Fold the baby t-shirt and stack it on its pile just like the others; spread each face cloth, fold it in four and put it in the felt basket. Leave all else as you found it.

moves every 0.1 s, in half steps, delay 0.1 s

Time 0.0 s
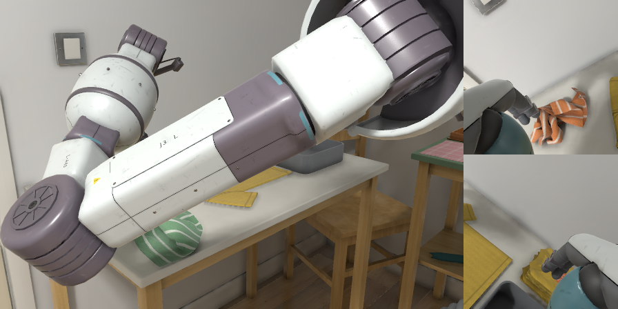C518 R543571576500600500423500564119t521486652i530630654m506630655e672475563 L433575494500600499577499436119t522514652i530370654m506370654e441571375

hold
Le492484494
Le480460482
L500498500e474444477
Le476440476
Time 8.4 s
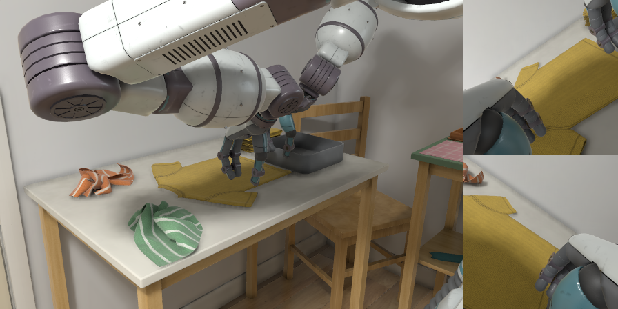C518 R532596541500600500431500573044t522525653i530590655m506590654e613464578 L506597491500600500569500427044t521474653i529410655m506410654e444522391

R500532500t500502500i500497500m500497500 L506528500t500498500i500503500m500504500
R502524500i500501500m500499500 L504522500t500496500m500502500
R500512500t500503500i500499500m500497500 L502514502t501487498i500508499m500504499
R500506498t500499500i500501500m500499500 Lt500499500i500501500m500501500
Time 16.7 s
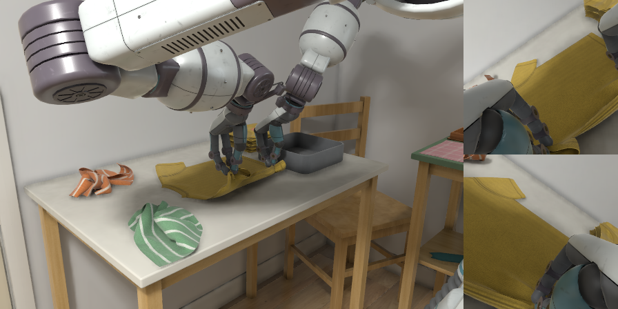C518 R529604544511599488432517572000t520559649i529568654m506563652e601457575 L497593502512599488567483428000t522446651i533432655m505435653e443514396

R492494510494502492500e492484496 L469482535494500494500
R492494510494502494500e498490498 L467486535494500494500
R492494510492500494500e504494500 L467488537494500494500
R490496510492500492500e500496500 L467494537494500494500
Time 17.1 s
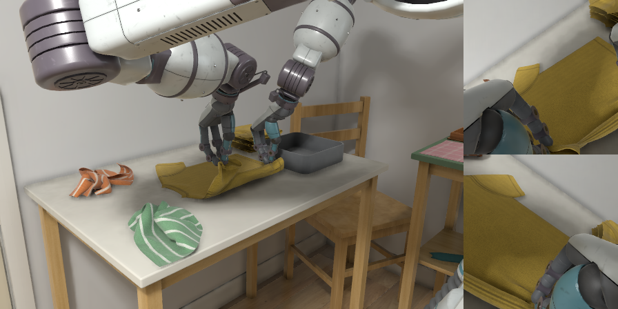C518 R527602546516597483434523571000t520559649i529568654m506563652e600455574 L490589510516597483566476429000t522446651i533432655m505435653e442511400

R488496510494500494500e500496500 L467498539494500494500
R490500510494500494500e494498498 L467502537494500494500
R492500510494500494500e494498498 L465504537494500494500
R492502510494500494500e496502500 L467508535494502494500
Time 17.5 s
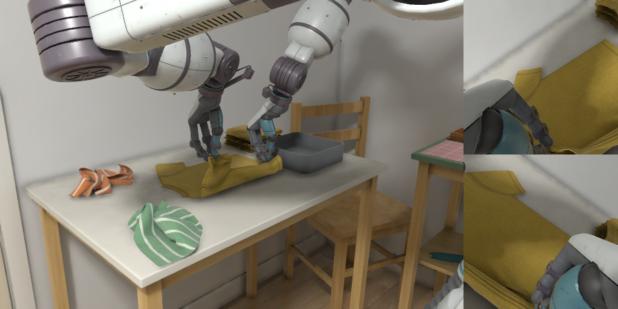C518 R525602548520595478435530570000t520559649i529568654m506563652e599454574 L483589517521595478565470430000t522446651i533432655m505435653e443509406

R492504510494500492500e496506500 L471514533494502494500
R492506508492500492500e496508500 L473518531494500494500
R490502508494500494500e498506500 L475518528496500496500
Re500508502 L486516514496500498500
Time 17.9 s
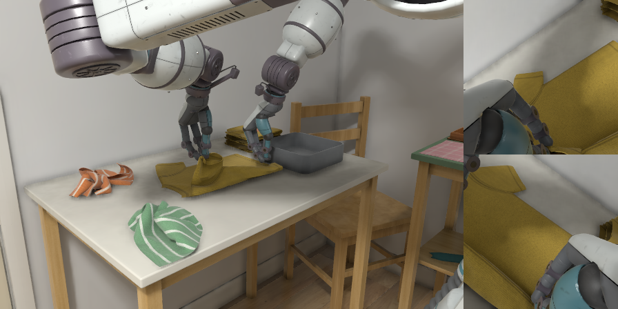C518 R523602550525593474437537568000t520559649i529568654m506563652e598455574 L477592524525593473563463431000t522446651i533432655m505435653e445510412

hold
hold
Rt505523488i500477490m500494497
Rt504516492i501482493m500497499
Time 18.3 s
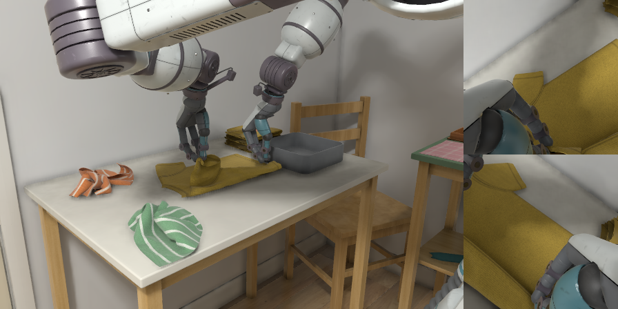C518 R524602550526593474437537568000t520559649i529568654m506563652e598456574 L477593524525593472563463432000t522446651i533432655m505435653e445510413

Rt503509495i501487495m500499500
Rt501503498i499492497m500502501
Rt500496501i498498500m499504502
Rt499490502i499502501m499506502
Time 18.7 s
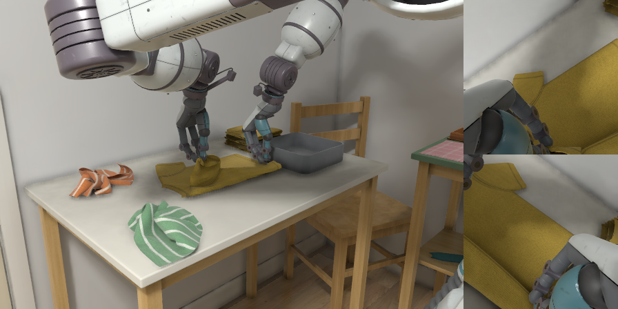C518 R523603550526593473437537568000t521557649i531568654m505564652e598456574 L477593524525593472563463432000t522446651i533432655m505435653e445510413

Rt499491502i500502501m499505502
R500500500t499488502i500502501
R502500500502500502500t500494502i500498501m500497501 L498502502
R504502498504500504500 L494504506498500498500
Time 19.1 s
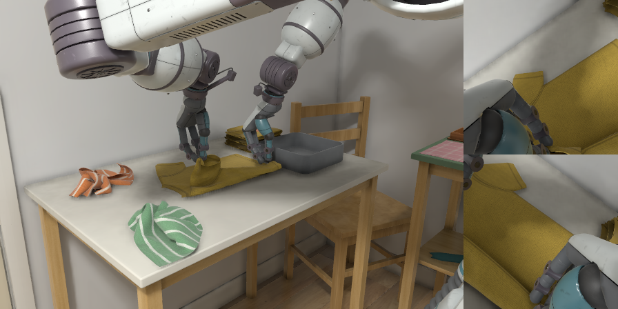C518 R524602550525593474437536568004t520545651i531570656m504568655e599456574 L477593524525593473563463432000t522446651i533432655m505435653e445510413

R506504496508500508500t501499501i499496499m501497500 L490508510
R508504496512500512500t501501501 L488514514496500496500
R512504496514502514500t501502500 L484518518496500496500
R512506496514502514500 L482518520496500496500
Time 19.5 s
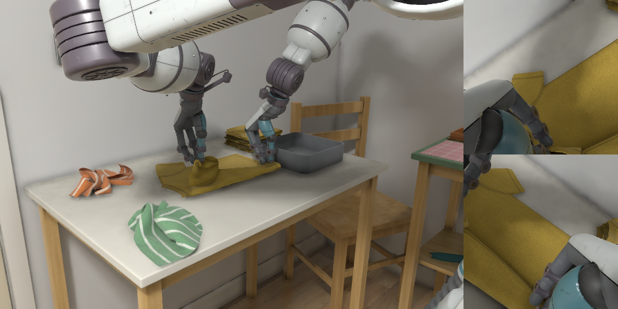C518 R525603549518597481435526571000t521545653i530565655m505565655e604460576 L474596527528591470562459433000t522446651i533432655m505435653e446511416

R512508496512500514500t500503500i500499500 L484518518496500496500
R508506496510500512500i500496500m500496500 L486518516496500496500
R506508496508500508500t501503501i500495499m500495500 L486518512496500496500
R504506498506500506500t501503501 L488518510
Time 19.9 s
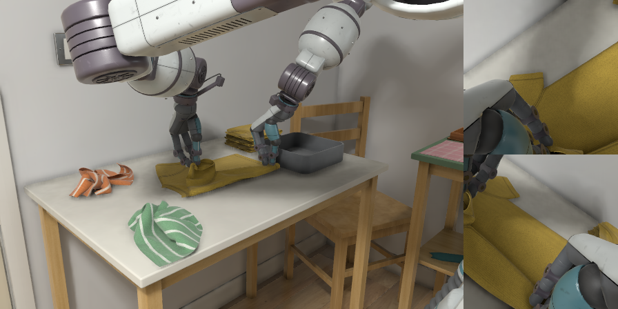C518 R526605549510599489433515573000t521547653i530563655m505562655e610466577 L471599531530589467560455434000t522446651i533432655m505435653e449513420

R504508500504500504500t501504500 L490520508498500498500
R502508500t500506500e494498500 L492520510498500498500
R502508498502500502500t500507500e482494498 L492518510498500498500
R500508500t500507499e484494498 L492518508
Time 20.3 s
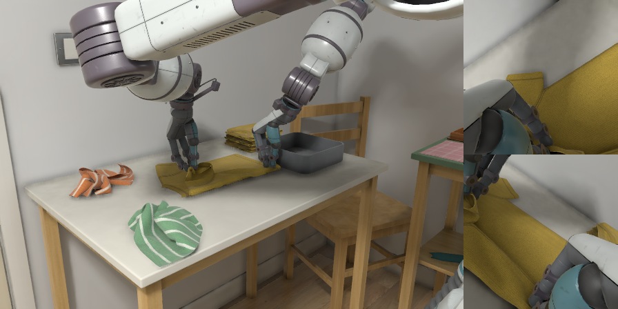C518 R527606549508599491433512573000t521549654i531564655m505561655e609467577 L469603533532588465560453435000t522446651i533432655m505435653e451515423

R502508500502500502500t502512496i499492497m501497498e488498498 L494516504498500500500
R500502500t503526489i498481492m501492495 L496508504
R502502498t505538481i497473487m502487492
Rt506538481i498472487 L500502500
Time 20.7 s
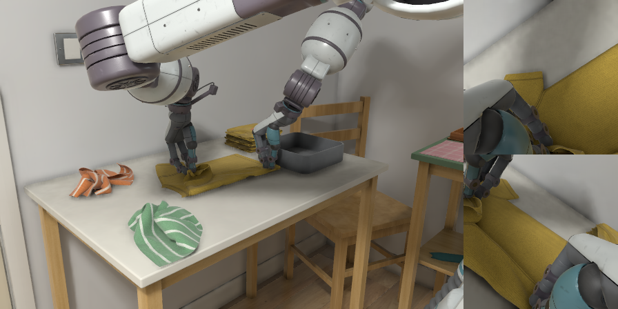C518 R527607549507599492433510573000t520553653i529563655m505559654e608467577 L469606533532588464559452435000t522446651i533432655m505435653e452516424

hold
Rm503491495
hold
hold
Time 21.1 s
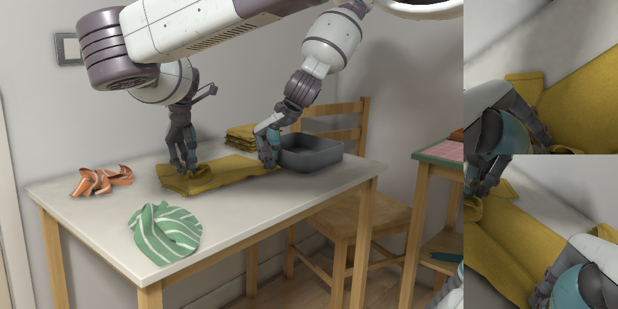C518 R527607549507599492433510573000t520554653i530562655m506558653e608467577 L468606533532588465560452435000t522446651i533432655m505435653e452516424

Rm501490494
hold
R500502500 Lt503474488i496521490m501508496
Lt501488496i497511496m501503499
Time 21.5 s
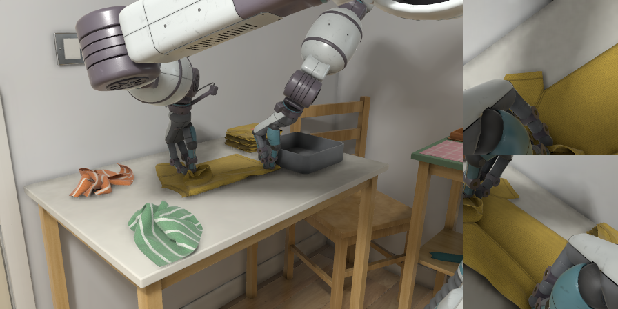C518 R527607549507599492433510573000t521553653i530562655m508559654e608467577 L468605533532588465560452435000t522446651i533432655m505435653e452516424

R500504502 L500500500502500502500t500506501i497499499m501495501
R500504502 L500500500504500504500t500507502i497498500m501497501
R500504500 L500500500506500504500t500511502i498497499m500494501
R500504500 L500500500508500506500i499498500m500498501
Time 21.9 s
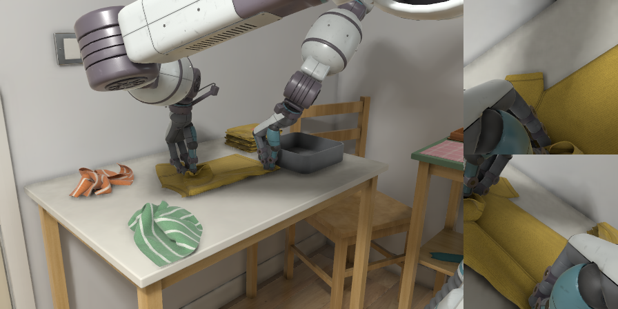C518 R527608549507599492433510573000t521553653i530562655m508559654e608467577 L468606534530589467560455434002t521453653i530430654m506431654e451516423

L500500500508500506500t500506500i500496500m500495500e494494488
R498502502 L502500500508500506500t500501500i500499500m500499500
R496500504 L500498502508500506500t500502500i500496500m500496500
R496502504 L500500500506500508500t500501500i500499500m500499500
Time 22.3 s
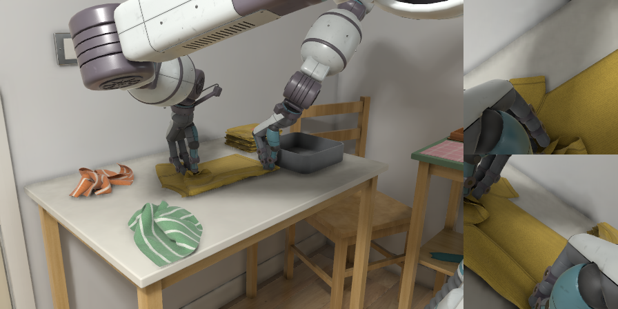C518 R527608549507599492433510573000t521553653i530562655m508559654e607467577 L468606534526593473562462432010t521458653i530427654m506427655e450515420

R496500504 L498498502508500508500t500504500i500495500m500495500
R494500506 L496498504508500508500t500501500i500499500m500499500
R494502506 L494500506508500508500t500503500i500496500m500496500
R494502508 L492500508510500510500t500501500i500499500m500499500
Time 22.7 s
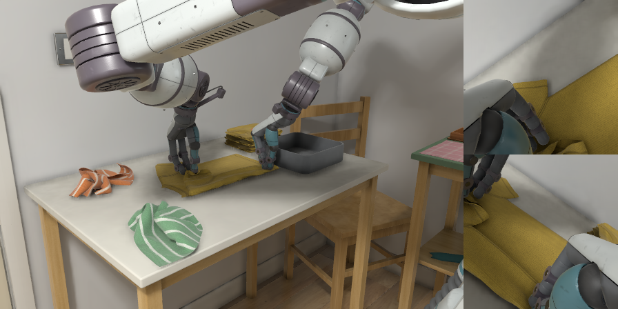C518 R526608550507599492433510573000t521553653i530562655m508559654e607467577 L467605535520595478564470430016t521460653i530424654m506424655e449516419

R494500508 L490498512512500510500t500504500i500496500m500496500
R494500508 L490498514512500510500t500501500i500499500m500499500
R492500508 L488498516510500510500t500504500i500496500m500496500
R492502506 L488498516510500510500t501501500i500499500m500499500e498498500
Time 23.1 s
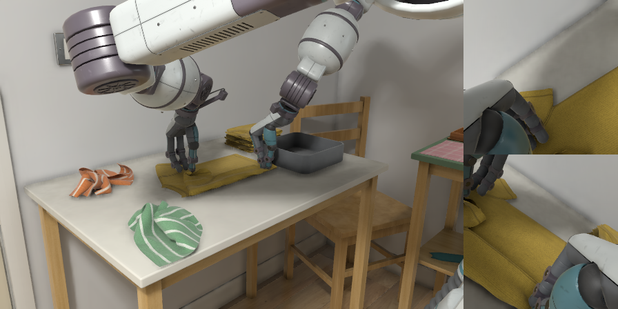C518 R524608552507599492433510573000t521553653i530562655m508559654e606467577 L465605538513598486566481428022t521463653i530421654m506421655e449517417

R494500506 L486496518510500510500t501504500i500496500m500496500
R496500506 L486496516510500508500t500506500i500494500m500494500
R496496504 L486496516508500508500t500506500m500495500
R496492504502500502500 L482494518508500508500
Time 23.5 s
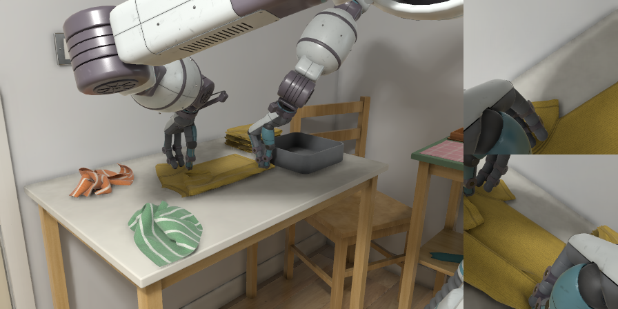C518 R523608553507599492433510573000t521553653i530562655m508559654e606466577 L461604542507599493567490427034t521469653i530415654m506415655e449517418

R496484504 L480488522506500506500
R498476504504500502500 L478486522506500506500
R498470502504500504500 L478482524506500506500e500490510
R498472500504500504500 L480484520506500506500e500490508
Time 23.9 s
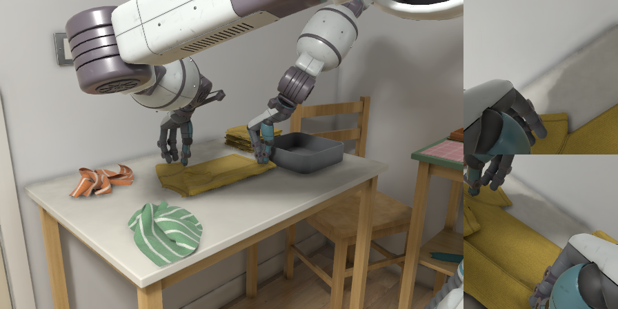C518 R523603554505600495432507573000t521553653i530562655m508559654e608464577 L457602547503600497567496426036t521470653i530414654m506414655e450516419

R498476502 L484486516e500492506
R498482500502500502500 L488490512504500502500e500496504
R500492500t500499500i499502500m498506501
L498498502
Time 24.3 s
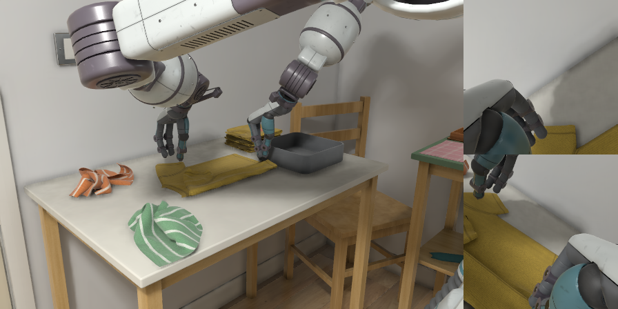C518 R522599554503600496432505573000t521553653i530563655m508560654e610462577 L454599550501600500568499426036t521470653i530414654m506414655e450515420

hold
Rt501505498i500495498m499501500
Rt502511496i500491496m500497498 L500500500
Rt502509497i500493497
Rt502507498i500495498m500498499
Rt501503499i500497499m500499500
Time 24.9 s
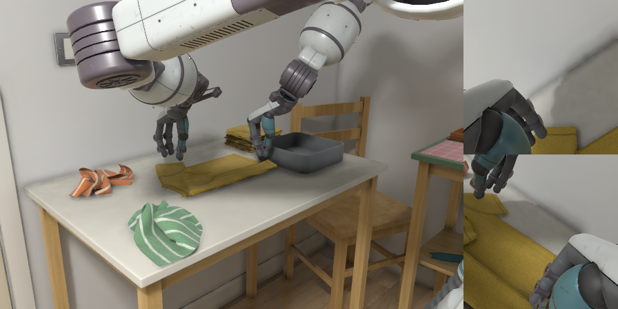C518 R522599554503600496432505573000t520553653i531565655m506564654e610462577 L454599550501600500567499426036t521470653i530414654m506414655e449515420

Rt501500499i500499499m500500501
hold
Rm500500499
Rt501502499
R496498502t501501500i500499500m500501500 L498500500500502500500
R494498506t501499500i500501500m500502500 L498500502500506502500
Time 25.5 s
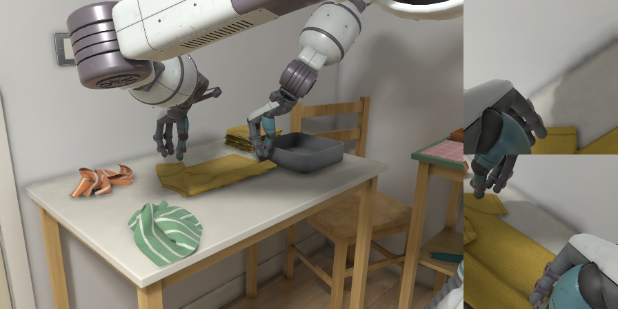C518 R522599554503600496432505573000t520552652i531565654m506564654e610462577 L454599550501600500567499426036t521470653i530414654m506414655e449515420

R488500512t501493501i500506501m500507501 L496500504500510502500
R482500516t501495501i500504501m500503501 L494500506500516500500
R476498522502500502500t500494501i499505501m500505501 L490500508500520500500
R471498529t500498500i499501500m500501500 L488500508500524500500
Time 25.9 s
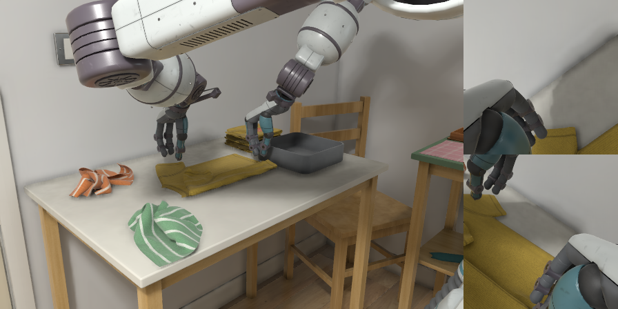C518 R519599557503600497432505573002t521547653i531570655m506569655e608462577 L453599551500600500560500420036t521470653i530414654m506414655e449513420

R469500531502500502500t500496500i499504499m500505499 L488502508500526500500
R467498535t501500500i500501500m500501500 L488500510500528500500
R465498535502500502500t501497500i500503499m500504500e474494494 L488498512502528500500e496482504
R463498537t500499500i500501500m500501500 L488498512502526500500e496480504
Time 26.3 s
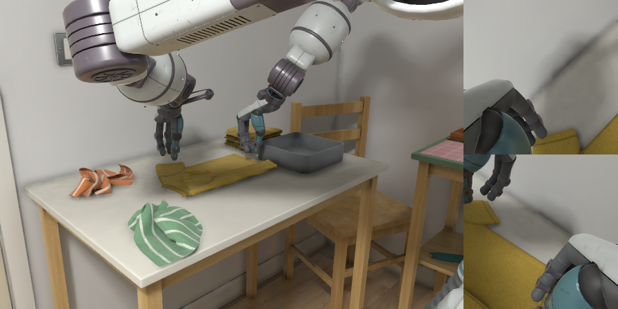C518 R512599564502600498432503574008t521544653i530573655m506572654e603461576 L451599553500600499543500410036t521470653i530414654m506414655e448511420

R465500537502500502500t500496500i500504500m500505500 L488500510500524500500
R467500535t500499500i500501500m500501500 L492502508500520500500
R467498531502500502500t500496500i500504500m500504500 L492498508502516500500
R471496529t500499500i500501500m500501500 L492498506502510500500
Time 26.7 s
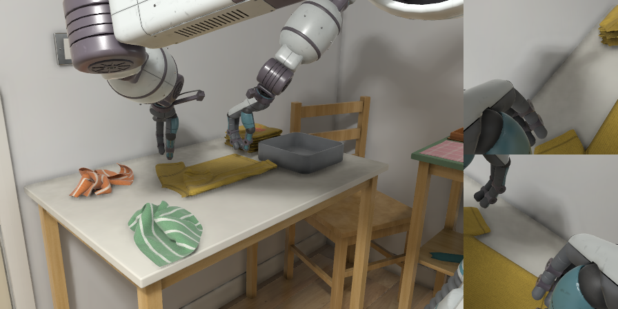C518 R505599572501600499432502574014t521541653i530575655m506575654e598460575 L449599555499600500528500404036t521470653i530414654m506414655e448508421

R476500522t500496500i500504500m500504500 L494502502500506500500
R480500518502500502500t500494500i500506500m500506500 L498504502
R484502512t500490500i500509500m500509500 L498508502
R488506510 L498512502
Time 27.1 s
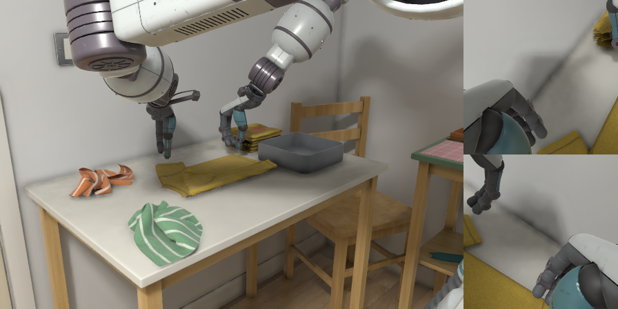C518 R500599576500600500432500574024t521536653i530580655m506580654e595461574 L448600556499600500524501403036t521470653i530414654m506414655e448508422

R490510508 L498512502
R492516508 L498514502
R492520508m500501500 L498516502
R492520506 L498514502
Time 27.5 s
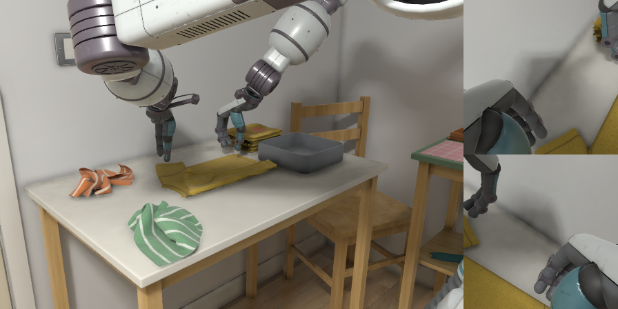C518 R498601578500600500432500574036t521530653i530586655m506586654e593463574 L447603556499600500524500403036t521470653i530414654m506414655e449510423

R494516502 L500510500
R496510502 L500508500
R498506502
hold
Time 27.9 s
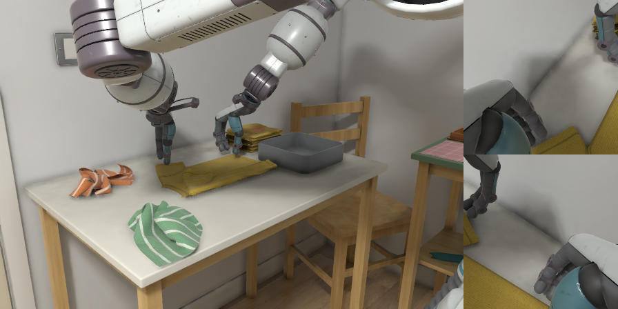C518 R496604579500600500432500574036t521530653i530586655m506586654e592466574 L447605557499600500524500403036t521470653i530414654m506414655e450511423

hold
R502500500
hold
hold
R500502500 L500502500
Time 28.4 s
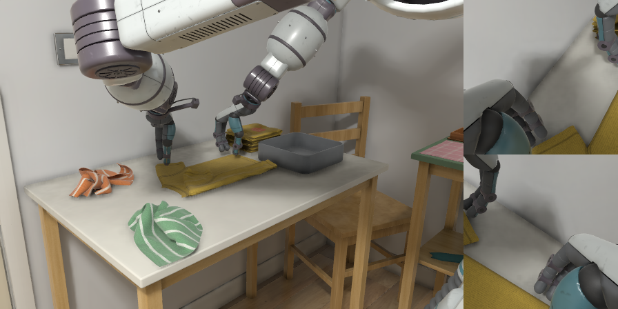C518 R497605579500600500432500574036t521530653i530586655m506586654e592466574 L447605557499600500524501403036t521470653i530414654m506414655e450511423

R500508500 L502508502
R500514500 L504516504500502500500
R500520500 L506520504
R500520500 L504520504498504498500
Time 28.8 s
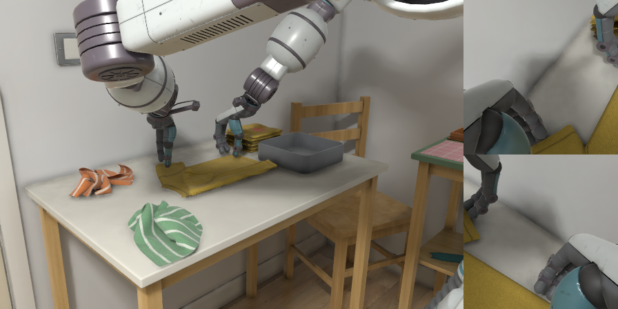C518 R497607579500600500432500574036t521530653i530586655m506586654e591468574 L448607557500600500523500403036t521470653i530414654m506414655e451513424

R500518500 L504520504
R500516500 L504516504500502500500
R500512500 L504514502
L502512500m500499500
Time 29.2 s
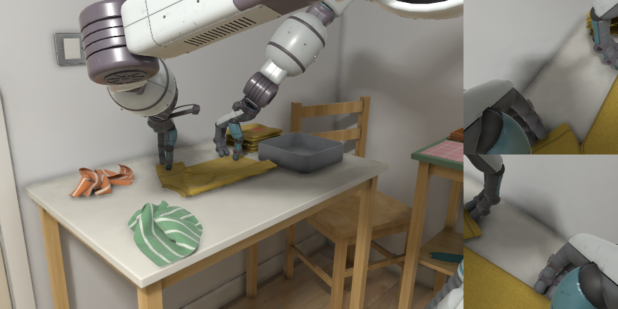C518 R497609579500600500432500574036t520530653i530586655m506586654e590470574 L448609558500600500521500402036t520471653i530414654m506415654e452514426

R500510502t501500501 L500510500
Rt502499501
R500508502 Lt503500501m500499501
R500506502
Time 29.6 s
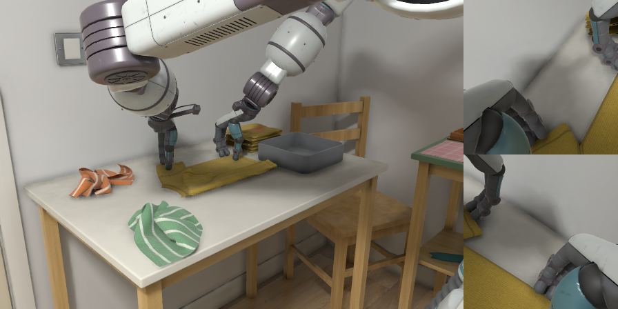C518 R497609579500600499432501574035t521530653i530586655m506586654e590469574 L449609558500600499521500402036t520470653i530414654m506414654e452514426

hold
Rt502499501
Lt504500500
Lm500498500
Rt501501500i500499500m500498500 L500510500t502498500i500501500m500501500
R502508500t501505499i500497500m500499500 L500508498t501496500
R502506498t501510498i500494499m500498499 Lt501489498i500506499m500503499
R502506498t502516497i500490498m500496499 L500508496t502479495i500512497m500507498
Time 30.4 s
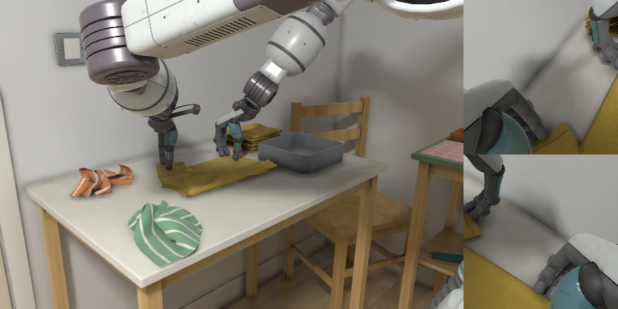C518 R497609579500600500432501574033t521532653i530584655m506585654e591469574 L449609557500600499521499402033t521469653i530415654m506415654e452514426

R502506498t502522494i500487496m500493498 L502508496t503470490i500518495m500510497
R504504498t502521493i499487496m500492498 L500506496t503475491i500515495m500509497
R504504496t502517494i499489497m500492498 L502504496t502484494i500511497m500507499
Rt501509497 L502502494t501490497m500504500
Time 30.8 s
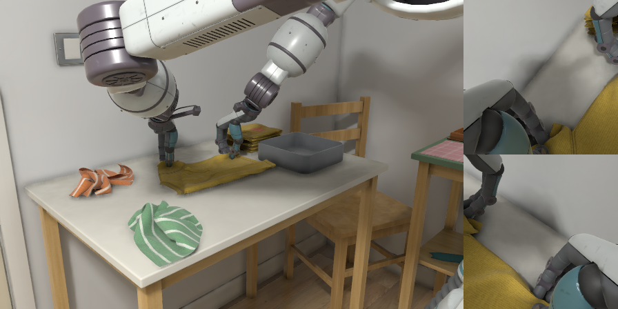C518 R498610578500600500432500574003t523552648i529572651m506578652e592470574 L449610557500600500521500402000t523446647i530427651m506425651e451514424

R502504496t501511496i500491497m500496499 L502504494m500504500
R504506496t501510497i500491497m500497500 L500506494i499511497
R504508496t501509497 L500508494t501493498i499510498m500502500
R504508496t501508498i500491498 L500508494t501494499i499509498m500501501
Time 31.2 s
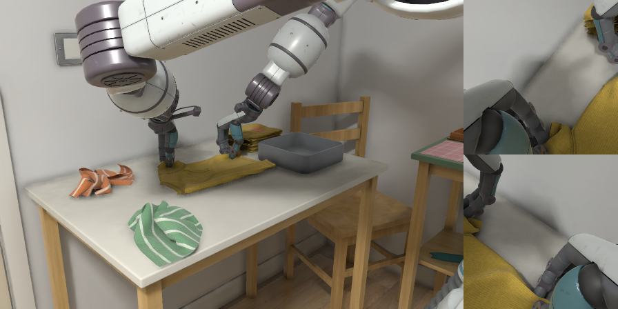C518 R498610577500600500432500574000t522553649i529572652m506573651e592470574 L449610556500600500521500402000t522445648i530427652m506429651e451514423

R504508496t502512496i500488497m500497500 L500510494t501491497i500510497m500502500
R504510496500500498500 L500510494t501492498i500510497m500503500
R504510496t502517493i500484495m500495499 L500510494t502488496i500513496m500504499
R506510494 L500510494
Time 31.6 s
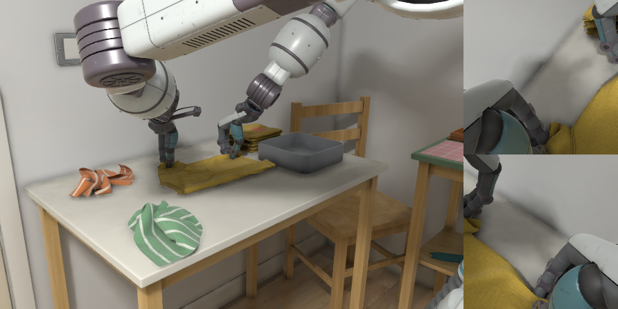C518 R498610577499600501433499574000t523553650i530572653m506571652e592471574 L449610555500600501521501402000t522445649i530427653m506430652e451515422

R506508494t503523490i500481493m501494498 L500510494t503481491i500519493m501506498
R506508494i499480492m501494498 L502510494
R504508496t503526488i499479491m501493497 L502510494t503477489i499522492m501507498
R504508496i498478491m500492497 L502508494t503476488i498522491m500507497
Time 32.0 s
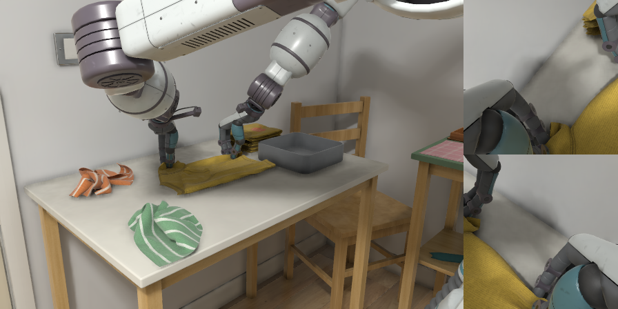C518 R499610576499600501433499574000t522554650i530571654m506570652e593471575 L450610554500600501521501402000t523445649i531427654m506433652e450515421

Rt503526488 L500508494t503475488i498523491
R502506498t503526487i498477490 Lt503474488m500507497
Rt504527487i500476490m500492496 Li500524490
Ri500476490m501491496 Lt504474487m501508497
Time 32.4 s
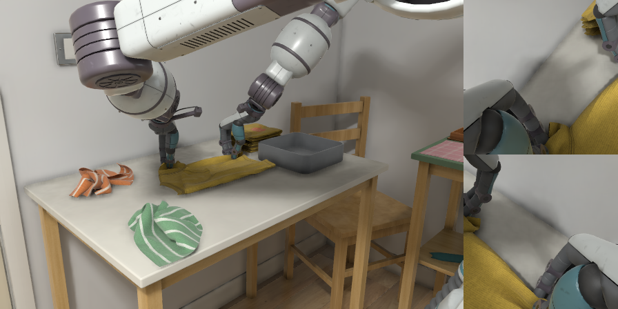C518 R500610575500600500432499574000t521554650i529571654m506569652e593470575 L450610553500600501521501402000t522445650i528427654m506433652e450515421

L498506498t504473487
Rt504527487
Li503525490
hold
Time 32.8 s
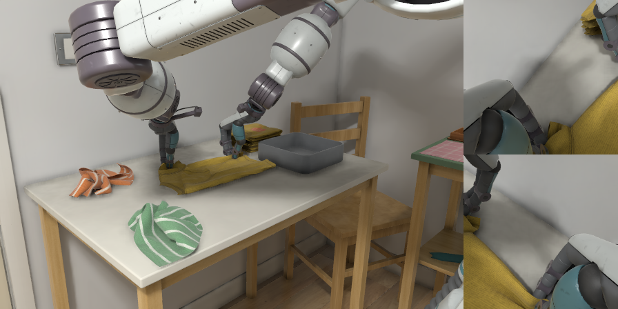C518 R500610575500600500432500574000t518554650i527570654m506570653e593470575 L450610553500600500521500402000t521445650i526427654m506433653e450515420

L498508500m500509496
Rt508528487e484490496
Ri502477490 Lt503473487
Lm501508496
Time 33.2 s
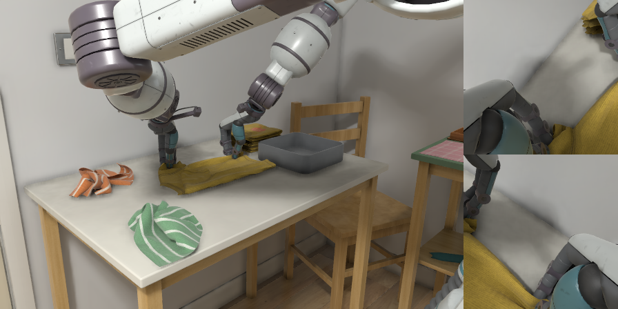C518 R500610575500600500432500574000t518554650i527570654m506571653e592469574 L450610553500600500521500402000t523444650i535430654m506435652e449515421

Rm500489495
Ri492481491m500489495 Lt503473486i494523490
Rt505528486i490483492
Rm501488495
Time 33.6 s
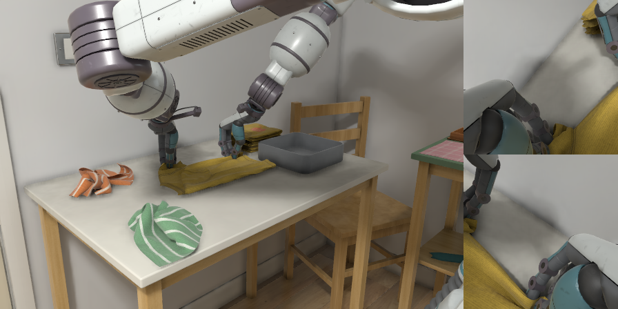C518 R500610575500600500432500574000t518556650i533567653m505571654e591469574 L450610553500600500521500402000t523443650i534429654m506435652e449515421

R502508502i498479490 Li496524489m501509496
hold
Ri500478490
hold
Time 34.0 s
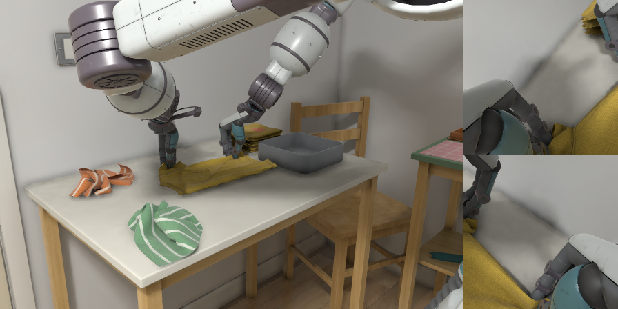C518 R500609575500600501432500574000t516555650i531567654m505572654e591469574 L450610553500600500521500402000t523444650i534430654m506435653e449515421

L500506500
R502506500500500500500 L500502500500498500500
R502504500502500502500 L502496500502496500500
L502490498504494500500
R502502500502500502500e502500500 L502486496504494502500
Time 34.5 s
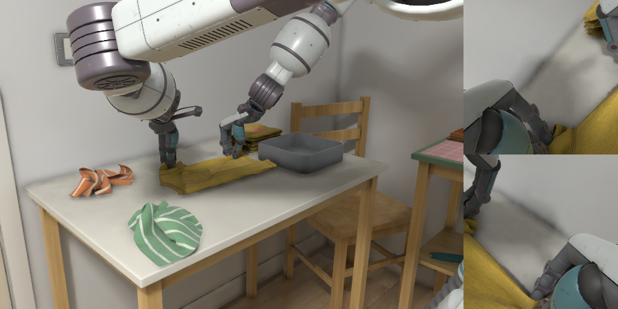C518 R500609575499600502432498574000t516555650i531567654m505572654e592469575 L450609553500600502524502403000t523444650i534430654m506435653e449515419

R502500500504500504500e502500500 L502484496504492502500
R502498498504500504500 L506482496504492502500
R504496496504498504500 L508484492504492502500
R504494496504498504500 L510482490506492502500
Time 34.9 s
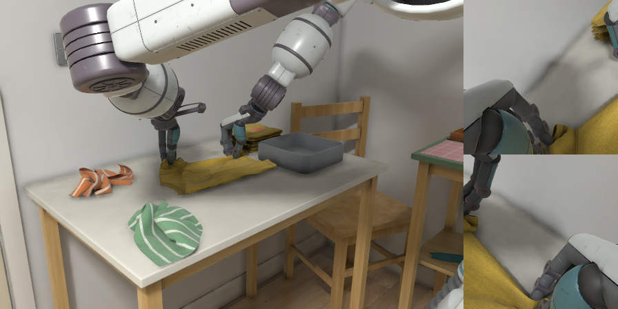C518 R500609575496600505432494573000t516555650i531567654m505572655e593470575 L451605552498600505529505405000t523444650i534430654m506435653e448516415

R504496496504500504500e504500500 L512482488506492500500
R504496496504500504500e502498500 L514484486506492502500
R504494496504500504500e506498502 L514482484506490502500
R506496496504498504500e508502502 L516486482506490502500e496510474
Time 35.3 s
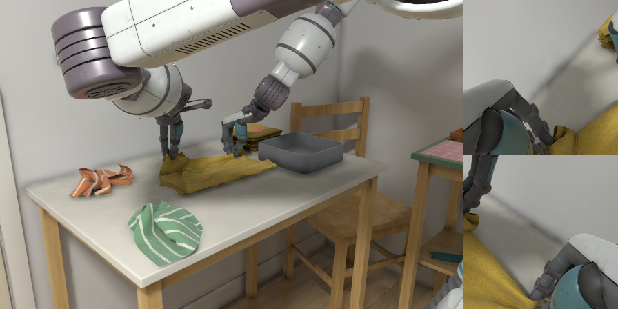C518 R501607574493599508432490573000t516555650i531567654m505572655e595469575 L453600549496599509536510407000t523444650i534430654m506435653e447518410

R506494496504498504500e508502502 L520482482506490502500e496508474
R504492496506500506500e506500502 L520482480506490504500e500512474
R506498492506500504500e504504502 L524492476506488502500e502520474
R506496492504498504500e506502502 L524490476506488502500
